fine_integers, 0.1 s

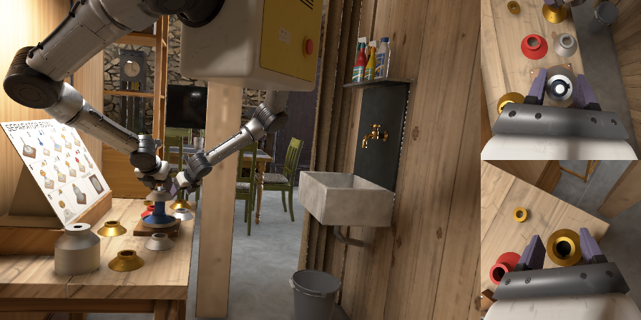R 524 -350 67, 68 -16 -72, -23 -97 0, 61. L 394 -115 150, 25 -67 -70, -94 -34 0, 45. Base. Camera -402 655 404, 54 -83 -14, -83 -55 7
52424,-35010,6718,28167,-3263,11382,6064,39413,-11531,14968,20837,-14546,8821,4490,0,0,0

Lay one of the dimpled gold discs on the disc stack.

52221,-34904,4917,28172,-3269,11376,6064,39352,-11415,13060,20851,-14535,8838,3556,10,-5,-3
